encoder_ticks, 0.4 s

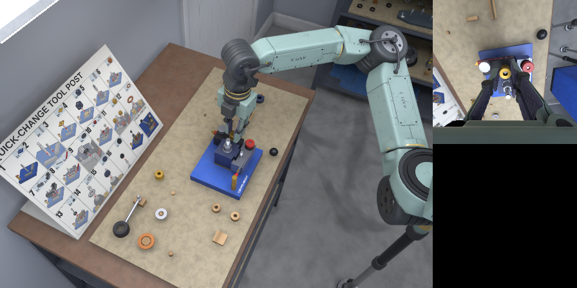R joints 61 112 -77 107 -65 95 145, 673 -24 124, 0 0 -100, -99 10 0, 21. Torso joints 583. Base. Camera 421 551 906, 28 -53 -80, -87 -48 1
2745,3319,1171,3263,1306,3132,3700,21,583,0,0,2048

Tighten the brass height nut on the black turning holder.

2748,3328,1165,3263,1312,3123,3755,36,583,0,0,2048
